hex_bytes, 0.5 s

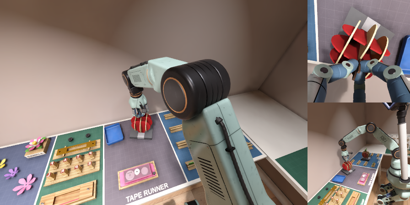R -77 533 475, 6 100 2, -100 6 7, 0, tips 0 -9 146, 5 5 145, -6 5 145. Base. Camera 689, 0 68 74, 100 0 0

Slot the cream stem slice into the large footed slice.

800800800800800800DF98006D785E93A8B28826EA8A4884800800800
